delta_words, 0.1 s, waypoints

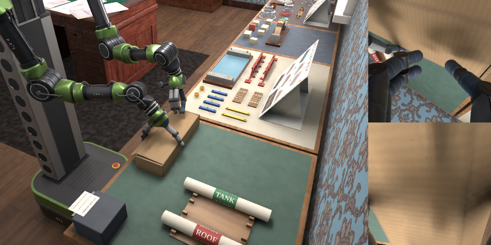R -70 806 886, 16 98 -7, -89 18 42, 126, tips 0 -88 137, 12 88 137, -12 89 137. L -6 723 995, 12 80 -59, 42 50 76, 31, tips 0 30 148, 12 -18 147, -12 -18 146. Base. Camera 843, 1 62 78, 100 -2 0

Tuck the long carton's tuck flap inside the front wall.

R left 1 up 16 tipaway 6 tipleft 12t500509504i500494503m500494503 L right 5 up 33 away 3 cw 1 close 10t500490498i500500500m500500500 B500500500
